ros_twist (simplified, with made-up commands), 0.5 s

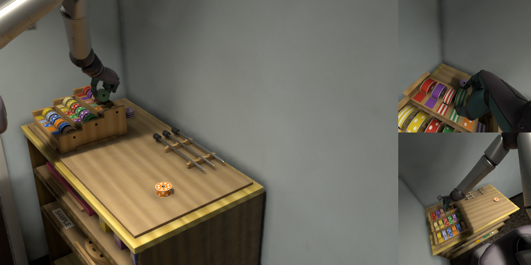R 552 215 140, -4 39 -92, 100 6 -1, 26, tips 15 18 124, 15 73 125, 6 45 66, -10 41 59, -22 41 53. Base. Camera -114 -1224 784, 54 70 -46, 79 -61 0

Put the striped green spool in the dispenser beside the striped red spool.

twist: {linear: {x: -0.003, y: 0.001, z: -0.026}, angular: {x: 0.20, y: 0.00, z: 0.00}}
gripper: {position: 0.011}
thumb: {thumb_x: 0.000, thumb_y: 0.000, thumb_z: 0.000}
index: {index_x: 0.000, index_y: 0.000, index_z: 0.000}
middle: {middle_x: 0.000, middle_y: 0.000, middle_z: 0.000}
ring: {ring_x: 0.000, ring_y: 0.000, ring_z: 0.000}
little: {little_x: 0.000, little_y: 0.000, little_z: 0.000}
cmd_vel: {linear: {x: 0.000, y: 0.000}, angular: {z: 0.000}}
